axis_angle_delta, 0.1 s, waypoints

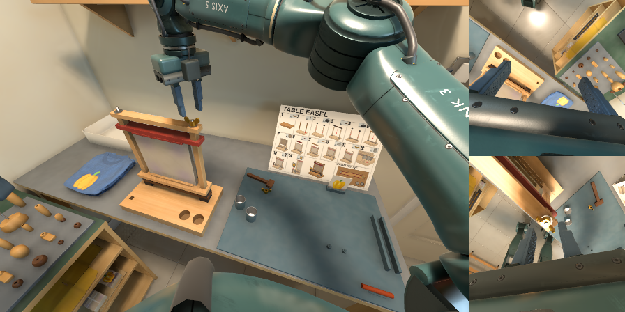R 533 24 408, 0 0 -100, 51 -86 1, 36. L 291 301 440, 0 0 -100, 0 100 0, 110. Base. Camera 112 -14 608, 74 -13 -66, -17 -99 0

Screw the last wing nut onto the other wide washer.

right position: -0.2 -7.1 1.0
left position: 0.0 0.0 0.1
base: 0.0 0.0 0.0
